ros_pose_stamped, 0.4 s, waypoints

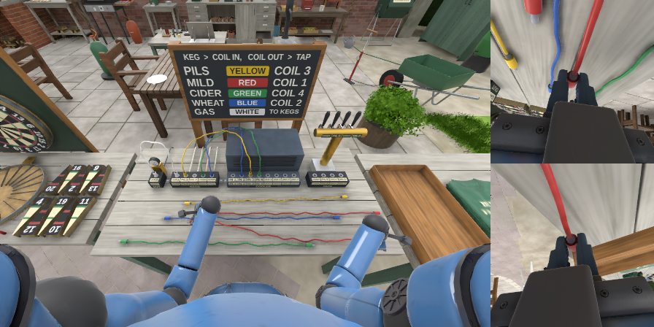R 324 -583 56, -6 -50 -86, 96 -25 8, 15. L 427 245 56, 6 50 -87, -99 -4 -9, 15. Base. Head 0 50. Camera 107 0 877, 64 0 -77, 0 -100 0
right_pose: {position: {x: 0.3237, y: -0.5828, z: 0.0561}, orientation: {x: 0.770, y: 0.582, z: -0.183, w: 0.188}}
right_gripper: {position: 0.0152}
left_pose: {position: {x: 0.4275, y: 0.2446, z: 0.0564}, orientation: {x: -0.705, y: 0.660, z: 0.155, w: 0.209}}
left_gripper: {position: 0.0150}
base: {forward: 0.0000, left: 0.0000, turn_left: 0.000}
head: {pan: -0.001, tilt: 0.880}

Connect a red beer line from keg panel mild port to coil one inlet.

right_pose: {position: {x: 0.3516, y: -0.5269, z: 0.1223}, orientation: {x: 0.860, y: 0.494, z: -0.021, w: 0.128}}
right_gripper: {position: 0.0001}
left_pose: {position: {x: 0.4444, y: 0.2455, z: 0.1233}, orientation: {x: -0.815, y: 0.560, z: -0.002, w: 0.148}}
left_gripper: {position: 0.0000}
base: {forward: 0.0001, left: 0.0002, turn_left: 0.000}
head: {pan: 0.000, tilt: 0.880}
